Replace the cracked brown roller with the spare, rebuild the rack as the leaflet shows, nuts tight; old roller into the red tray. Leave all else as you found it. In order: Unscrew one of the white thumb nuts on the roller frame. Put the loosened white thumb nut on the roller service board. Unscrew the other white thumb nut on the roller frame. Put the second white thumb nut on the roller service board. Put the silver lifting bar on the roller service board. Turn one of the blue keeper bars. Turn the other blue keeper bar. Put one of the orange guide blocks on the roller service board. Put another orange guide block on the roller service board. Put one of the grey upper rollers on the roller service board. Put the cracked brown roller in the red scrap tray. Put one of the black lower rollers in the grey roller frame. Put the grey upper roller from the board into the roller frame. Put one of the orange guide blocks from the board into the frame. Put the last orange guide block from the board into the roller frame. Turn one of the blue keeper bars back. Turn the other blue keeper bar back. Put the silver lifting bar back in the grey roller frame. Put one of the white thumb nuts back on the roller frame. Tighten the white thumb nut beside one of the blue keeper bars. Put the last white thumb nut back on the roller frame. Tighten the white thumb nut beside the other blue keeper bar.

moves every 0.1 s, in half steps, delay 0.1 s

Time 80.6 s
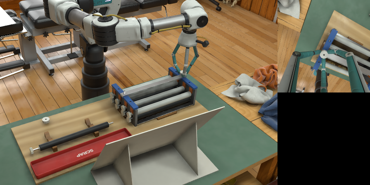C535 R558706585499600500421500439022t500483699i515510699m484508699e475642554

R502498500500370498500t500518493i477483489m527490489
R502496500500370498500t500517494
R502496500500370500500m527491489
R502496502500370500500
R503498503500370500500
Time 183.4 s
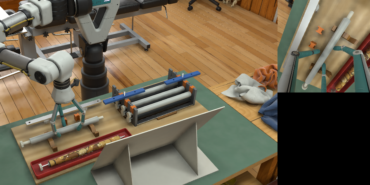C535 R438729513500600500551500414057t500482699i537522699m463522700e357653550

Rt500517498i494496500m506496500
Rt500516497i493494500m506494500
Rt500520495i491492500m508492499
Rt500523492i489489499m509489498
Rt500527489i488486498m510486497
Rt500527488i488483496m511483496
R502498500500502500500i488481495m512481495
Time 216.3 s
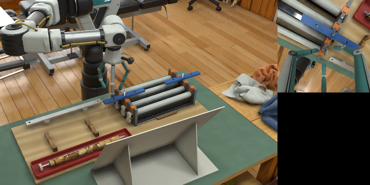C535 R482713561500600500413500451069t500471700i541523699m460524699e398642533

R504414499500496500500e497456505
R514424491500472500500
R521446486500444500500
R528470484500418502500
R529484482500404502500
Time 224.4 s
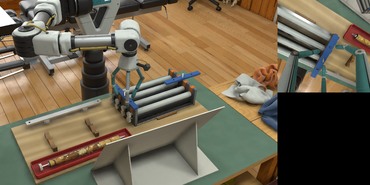C535 R497711544500600500412500452073t500478699i547527699m453527700e409644532

R533426528500494500500
R559442541500468502500
R578464556500438502500
R595486570500418500500
R606496578500412500500
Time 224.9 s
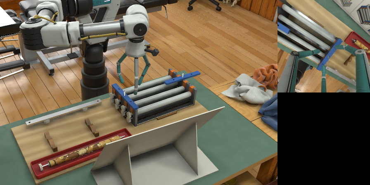C535 R507698551500600500425500434073t500478699i547527699m453527700e424636533

R613498582500414500500
R615498584500416500500
R615498584500416498500
R613498582500416498500
R613498582500416498500
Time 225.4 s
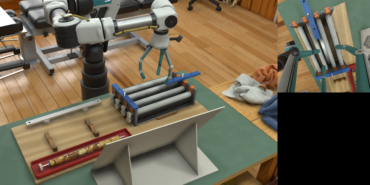C535 R532698568499600500480500402073t500478699i547527699m453527700e452637540

R611500581500414498500
R602502575500410498500
R590504566498412498500
R574510555498436498500
R562516546
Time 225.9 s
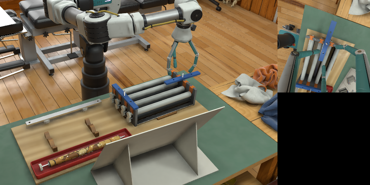C535 R554699584499600500544500410073t500478699i547527699m453527700e474637553

R541514529
hold
R505500505
hold
hold
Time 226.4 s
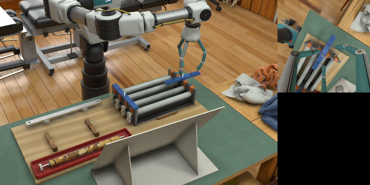C535 R561701588500600500551500414073t500478699i547527699m453527700e478638557

hold
hold
R497500503
hold
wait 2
R502520502
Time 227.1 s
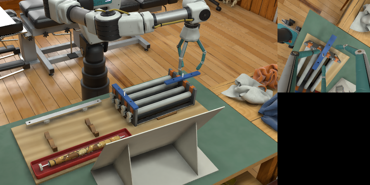C535 R560701588500600500551500414073t500478699i547527699m453527700e478638556

R502540502
R502556502
R500552502
R500536502
R500516502500500500500
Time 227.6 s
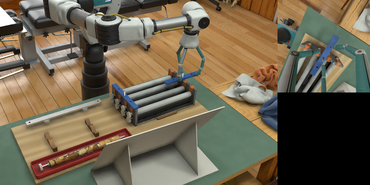C535 R560711588500600500551500414073t500478699i547527699m453527700e478643556

hold
hold
Rt500513501i490494501m510494500
Rt500515500i486492501m514492500
Rt500517498i488493500
Rt500511498m507496500
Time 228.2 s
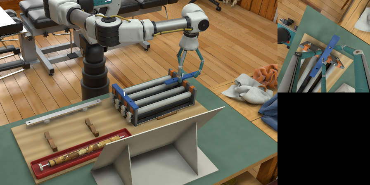C535 R560712588500600500551500414054t500489700i539522700m461522700e478644556

Rt500517495i492494498m509493499
Rt500522493i490491498m511489498
Rt500524490i487487497m513486497
Rt500526488i486482496m515482496
Rt500527488i485477495m517479495
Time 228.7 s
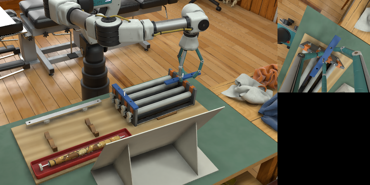C535 R560711589500600500551500414047t500494700i534525700m465523700e478644556

Rt500527487i485472494m517476494
hold
hold
hold
R499484504
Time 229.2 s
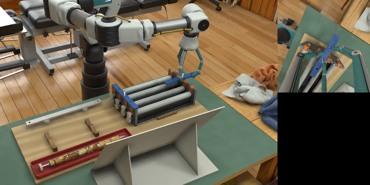C535 R560712588500600500551500414045t500493700i535520699m467522699e478644556

R502472502500506500500
R504470499500532500500
R507480495500564500500
R508490491500590500500
R506496489500602500500
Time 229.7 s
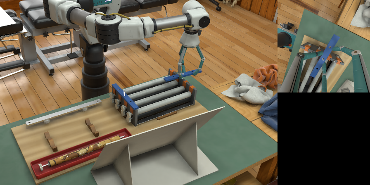C535 R561708588500600500537500407045t500492700i535520699m467522699e478641556

R504498489500604500500
R505498487498606502500
R503498486498606502500
R501498488498606500500
R496498489500604500500
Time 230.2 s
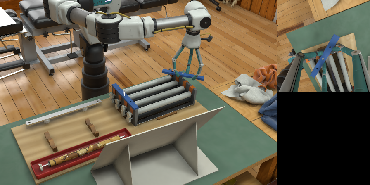C535 R562707585499600500454499411045t500492700i535520699m467522699e478640556

R494498489500600500500
R495498493500570500500e495494497
hold
hold
hold
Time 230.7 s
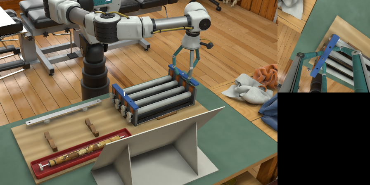C535 R561707582500600500415500448045t500492700i535520699m467522699e477639555

hold
R499508504500504500500
R499518504500508500500
R499524504
R500522502
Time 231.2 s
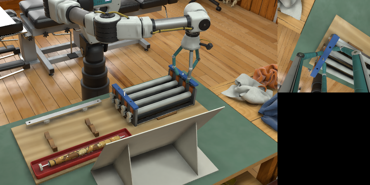C535 R561709583500600500413500450045t500492700i535520699m467522699e477640555

hold
hold
hold
Rt500486500i512507500m488507500
Rt500489498i522513499m478513499
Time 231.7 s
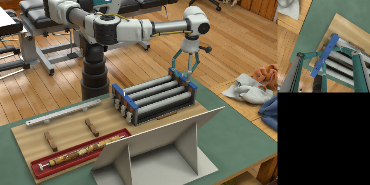C535 R561712582500600500413500451045t500492700i535520699m467522699e477642555

Rt500491496i524515499m476515499
Rt500488499i514509499m486508499
Rt500494501i497498500m502497500
Rt500497503i490494501m509493501
Rt500503502i490494501m509493501
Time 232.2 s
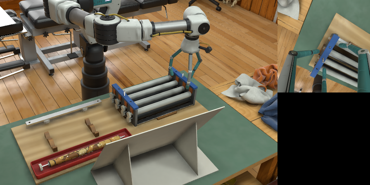C535 R561712582500600500413500451091t500475698i557533699m445534699e476642555

hold
hold
hold
hold
R502478502
R498454502
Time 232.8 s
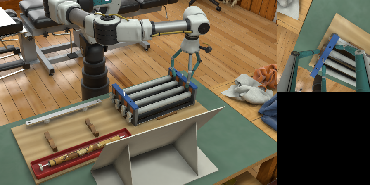C535 R561711582500600500413500451074t500478700i547527700m453527700e477641555

R486432499
R465428492498498500500
R430444481500480500500
R400464470500462500500
R377486461500450502500
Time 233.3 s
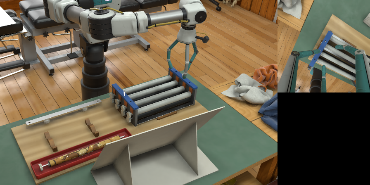C535 R554699580500600500416500446074t500478700i547527700m453527700e472635552

R370494460500450502500
R369498462500452502500
R371498462502454502500
R371498462502454502500
R371498462502454502500
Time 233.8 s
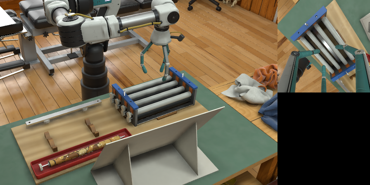C535 R523698570501600500444500417074t500478700i547527700m453527700e442637536

R371498462500454502500
R371498462500454502500
R371498462500454502500
R371498462502454502500e362510497
R371496462501454504500
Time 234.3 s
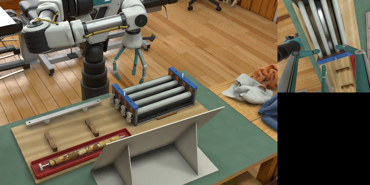C535 R495698561501600500476500403074t500478700i547527700m453527700e412640532

R371496462499456504500
R371496462500456502500
R371498462500454502500
R371498462500454502500
R373498462500454502500
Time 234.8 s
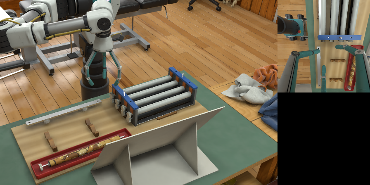C535 R466698552500600500510500400074t500478700i547527700m453527700e381643537

R373498462500452502500
R373502462502450502500e365508575
R377518463500450502500
R389538466500454502500
R413572475500468502500
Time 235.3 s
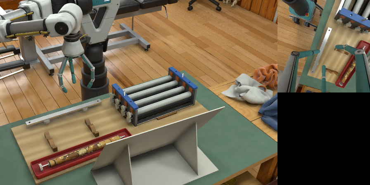C535 R442700545501600500541500409074t500478700i547527700m453527700e358645549

R440596483
R467598493
R486582499
R498548502
R502522502
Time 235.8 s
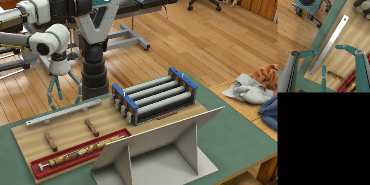C535 R431718541500600500551500414074t500478700i547527700m453527700e345650560

hold
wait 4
R503496503
hold
hold
hold
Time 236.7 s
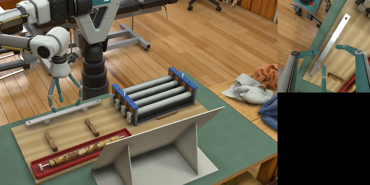C535 R431720541500600500551500414074t500478700i547527700m453527700e345650560

R502516500500498500500
R502536500
R502548500500498500500
R500546500
R502530502
